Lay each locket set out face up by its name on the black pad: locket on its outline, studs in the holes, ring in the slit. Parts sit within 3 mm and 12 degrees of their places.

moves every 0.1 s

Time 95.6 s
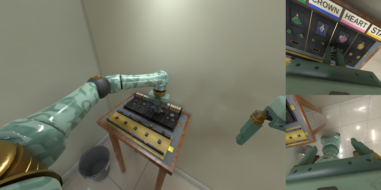C534 R574557276500600500585500447110e618515220 L524604361501600500592499462014e455547336 E532534

L499503500500496500500
L499504500
L500504499
L500504499
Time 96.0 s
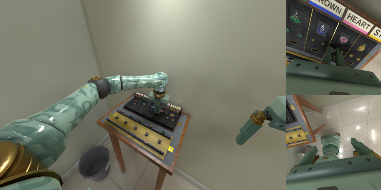C534 R574557276500600500585500447110e618515220 L524606361501600500593499464014e455548336 E532534

L500504499
L500506500
L500503500
L500501499
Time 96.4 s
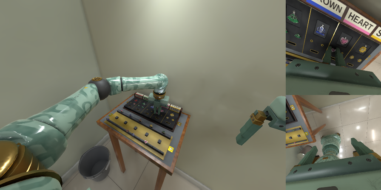C534 R574558276500600500585500447110e618515220 L524608361501600500593499464014e455549336 E532534

hold
L500500500
hold
hold
L499500500500500500510
